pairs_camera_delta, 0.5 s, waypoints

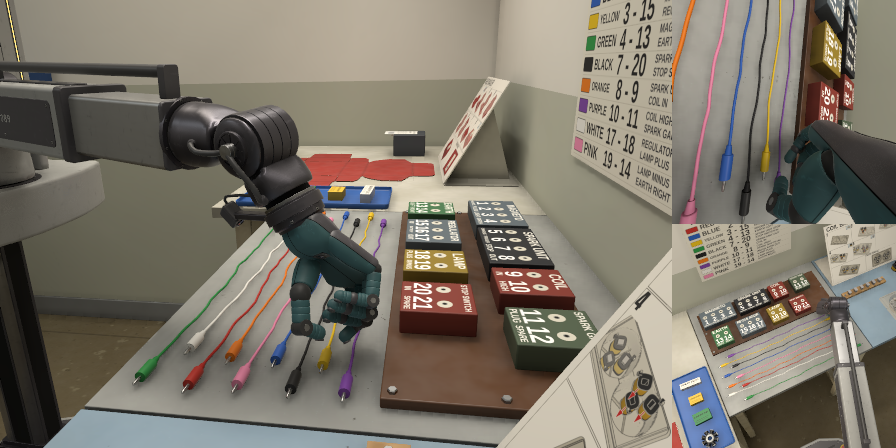R -3 129 536, -1 94 -33, 82 20 54, 5, tips 17 30 104, 18 66 105, 7 36 87, -9 31 79, -18 32 71. Base. Camera 314, -2 -95 -30

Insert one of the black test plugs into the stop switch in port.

position x=-19 y=+2 z=-14 rotation rx=-14.1 ry=+25.0 rz=+0.1 grip=+1 thumb thumb_x=+0 thumb_y=+1 thumb_z=-1 index index_x=+0 index_y=+0 index_z=+0 middle middle_x=-1 middle_y=+0 middle_z=+0 ring ring_x=+0 ring_y=+0 ring_z=+0 little little_x=+1 little_y=+0 little_z=+0
